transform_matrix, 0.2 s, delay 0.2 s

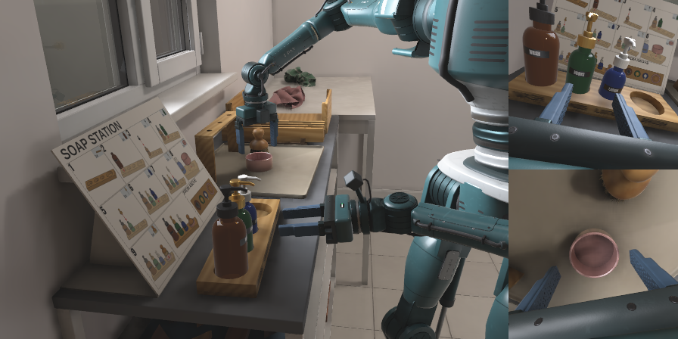R 309 -555 914, 0 -1 -100, -98 -20 0, 101. L 430 -77 912, 86 -50 -12, -50 -86 2, 58. Base. Camera 749 650 1315, -31 -88 -35, -94 35 -5
right matrix: 0.204 -0.979 -0.002 0.309 -0.979 -0.204 -0.013 -0.555 0.012 0.005 -1.000 0.914; gripper: 0.101
left matrix: 0.115 -0.502 0.857 0.430 -0.049 -0.865 -0.500 -0.077 0.992 0.016 -0.124 0.912; gripper: 0.058
base: 0.000 0.000 0.000

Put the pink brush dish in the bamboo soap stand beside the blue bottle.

right matrix: 0.204 -0.979 -0.003 0.308 -0.979 -0.204 -0.013 -0.553 0.012 0.005 -1.000 0.880; gripper: 0.097
left matrix: 0.115 -0.502 0.857 0.430 -0.049 -0.865 -0.500 -0.078 0.992 0.015 -0.124 0.912
